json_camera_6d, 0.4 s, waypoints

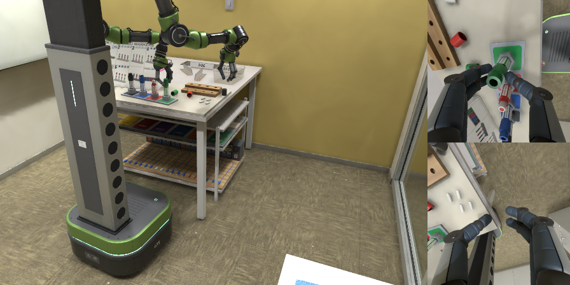R 70 -347 1804, -2 90 45, 75 31 -59, 24, tips 0 -21 145, 12 20 147, -12 20 147. L -272 -342 1899, 14 78 60, -62 55 -56, 22, tips 0 20 145, 12 -19 147, -12 -20 147. Base. Camera 1437, 2 -89 -45
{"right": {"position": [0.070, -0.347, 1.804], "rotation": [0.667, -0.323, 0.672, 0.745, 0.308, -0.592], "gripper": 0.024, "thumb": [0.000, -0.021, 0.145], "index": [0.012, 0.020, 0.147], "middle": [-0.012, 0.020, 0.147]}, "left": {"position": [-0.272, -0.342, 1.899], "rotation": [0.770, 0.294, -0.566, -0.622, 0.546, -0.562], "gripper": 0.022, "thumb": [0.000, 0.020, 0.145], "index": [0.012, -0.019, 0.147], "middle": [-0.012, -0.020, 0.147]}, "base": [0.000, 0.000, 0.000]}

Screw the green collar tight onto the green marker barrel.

{"right": {"position": [0.070, -0.347, 1.805], "rotation": [0.667, -0.323, 0.672, 0.745, 0.307, -0.592], "gripper": 0.024, "thumb": [0.000, -0.021, 0.145], "index": [0.012, 0.020, 0.146], "middle": [-0.012, 0.020, 0.147]}, "left": {"position": [-0.273, -0.343, 1.901], "rotation": [-0.121, 0.443, -0.888, -0.967, 0.151, 0.207], "gripper": 0.008, "thumb": [0.000, 0.010, 0.142], "index": [0.012, -0.011, 0.144], "middle": [-0.012, -0.012, 0.144]}, "base": [0.000, 0.000, 0.000]}
